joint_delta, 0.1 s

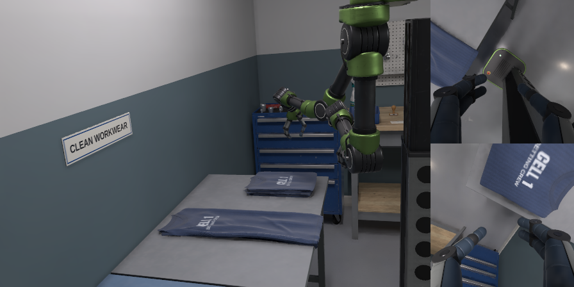R joints 44 26 76 -41 -105 -85, 422 -649 240, 4 -5 -100, 84 54 1, 53, tips 0 -36 145, 12 34 147, -12 34 146. L joints -74 -4 116 38 -97 112, 124 -150 241, 3 -3 -100, -87 -50 -2, 53, tips 0 35 146, 12 -34 147, -12 -34 147. Torso joints 808. Base. Camera 112 1628 805, 31 -92 -25, -95 -30 -9

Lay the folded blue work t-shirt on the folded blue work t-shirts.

R484495500508516484505t500498500i500503500m500503500 L508474518483514433505t500502500i500497500m500497500 B500500500
